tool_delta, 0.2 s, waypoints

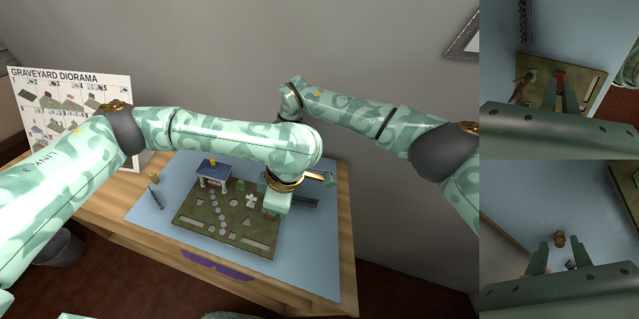R 137 428 408, 0 100 0, -71 0 -70, 39. L 83 405 204, 0 100 1, -32 1 -95, 11. Base. Camera 1282, 0 74 67, 100 0 0

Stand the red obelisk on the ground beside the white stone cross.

R500500522500500501500 L500500506500500500490 B500500500
